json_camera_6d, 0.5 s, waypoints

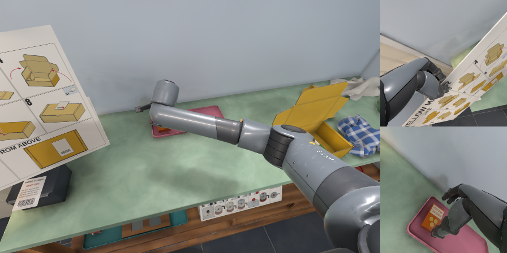R -118 -44 742, 1 64 77, -30 -73 61, 79, tips 17 -1 124, 28 94 125, 6 95 125, -17 95 121. L -438 -106 278, -2 87 50, 43 46 -78, 0, tips 17 -39 123, 24 -53 124, 6 -51 124, -13 -50 121. Base. Camera 1395, 0 -68 -73
{"right": {"position": [-0.118, -0.044, 0.742], "rotation": [-0.954, 0.237, -0.184, -0.300, -0.730, 0.614], "gripper": 0.079, "thumb": [0.017, -0.001, 0.124], "index": [0.028, 0.094, 0.125], "middle": [0.006, 0.095, 0.125], "ring": [-0.017, 0.095, 0.121]}, "left": {"position": [-0.438, -0.106, 0.278], "rotation": [0.903, -0.195, 0.384, 0.430, 0.460, -0.777], "gripper": 0.000, "thumb": [0.017, -0.039, 0.123], "index": [0.024, -0.053, 0.124], "middle": [0.006, -0.051, 0.124], "ring": [-0.013, -0.050, 0.121]}, "base": [0.000, 0.000, 0.000]}

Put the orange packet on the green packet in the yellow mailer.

{"right": {"position": [-0.116, -0.031, 0.755], "rotation": [-0.958, 0.227, -0.173, -0.284, -0.719, 0.634], "gripper": 0.083, "thumb": [0.017, -0.003, 0.124], "index": [0.028, 0.096, 0.125], "middle": [0.006, 0.097, 0.125], "ring": [-0.017, 0.095, 0.121]}, "left": {"position": [-0.438, -0.106, 0.277], "rotation": [0.903, -0.195, 0.384, 0.430, 0.459, -0.778], "gripper": 0.000, "thumb": [0.021, -0.070, 0.107], "index": [0.023, -0.036, 0.115], "middle": [0.006, -0.038, 0.117], "ring": [-0.013, -0.049, 0.120]}, "base": [0.000, 0.000, 0.000]}
